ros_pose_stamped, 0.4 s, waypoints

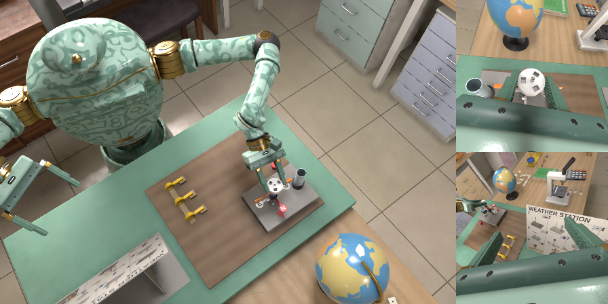R 567 -115 438, 57 58 -57, 71 -70 0, 110. L 607 403 190, 77 7 -63, 10 -100 0, 45. Camera 952 169 1201, -44 13 -89, 35 94 -4
right_pose: {position: {x: 0.5668, y: -0.1148, z: 0.4376}, orientation: {x: -0.819, y: -0.343, z: -0.425, w: 0.179}}
right_gripper: {position: 0.1100}
left_pose: {position: {x: 0.6070, y: 0.4030, z: 0.1903}, orientation: {x: -0.902, y: -0.044, z: -0.428, w: 0.020}}
left_gripper: {position: 0.0447}

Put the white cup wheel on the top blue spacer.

right_pose: {position: {x: 0.5670, y: -0.1152, z: 0.4374}, orientation: {x: -0.819, y: -0.342, z: -0.425, w: 0.179}}
left_pose: {position: {x: 0.6071, y: 0.4022, z: 0.1892}, orientation: {x: -0.902, y: -0.044, z: -0.428, w: 0.019}}
left_gripper: {position: 0.0577}
